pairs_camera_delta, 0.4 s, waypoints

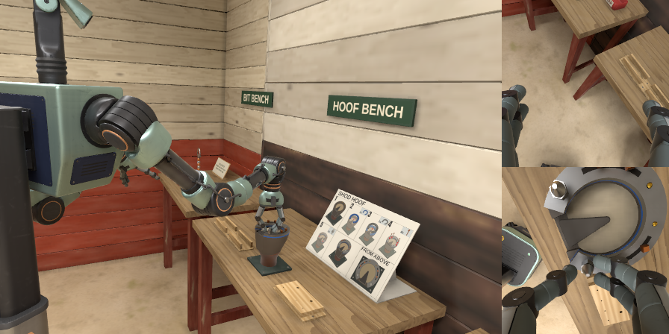R 69 226 1245, -4 97 22, 99 1 16, 18, tips 0 -18 146, 12 17 147, -12 17 147. L -472 54 1443, 29 61 74, 96 -15 -25, 126, tips 0 75 145, 12 -74 147, -12 -74 147. Base. Camera 675, 4 -97 -22

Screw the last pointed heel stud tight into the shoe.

R: position x=+2 y=+1 z=-1 rotation rx=+2.2 ry=-49.8 rz=-11.3 grip=+1 thumb thumb_x=+0 thumb_y=+0 thumb_z=+0 index index_x=+0 index_y=+1 index_z=+0 middle middle_x=+0 middle_y=+0 middle_z=+0 | L: position x=+0 y=+0 z=-1 rotation rx=-0.1 ry=+0.0 rz=+0.0 grip=-1 thumb thumb_x=+0 thumb_y=+0 thumb_z=+0 index index_x=+0 index_y=+1 index_z=+0 middle middle_x=+0 middle_y=+1 middle_z=+0 | base forward=+0 left=+1 turn_left=+0.0
